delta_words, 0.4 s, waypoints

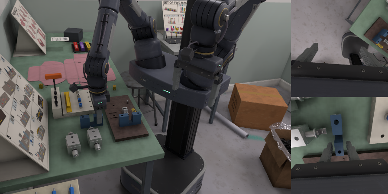R -148 596 792, 0 100 0, -33 0 94, 36. L 163 346 602, 0 100 0, -75 0 66, 110. Base. Camera 633, 4 52 85, 100 -7 0

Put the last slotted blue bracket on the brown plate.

R right 0 tipaway 0 close 33 L right 0 tipaway 0 B500500500
